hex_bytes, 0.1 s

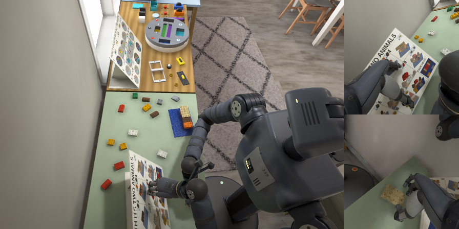R 188 1127 263, -1 100 0, 29 0 -96, 36, tips 15 12 112, 15 82 113, 6 43 75, -10 41 66, -21 39 60. L 48 957 260, 0 100 0, 94 0 -34, 96, tips 15 12 123, 21 -106 124, 4 -106 125, -13 -107 122, -28 -104 102. Base. Camera 1159, 6 83 55, 100 -8 0

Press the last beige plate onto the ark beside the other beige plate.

7F9800865800800800A11800800800800800800800800800800800800800800800800800800800800800000800800800800800800800800800800800800800800800800800800
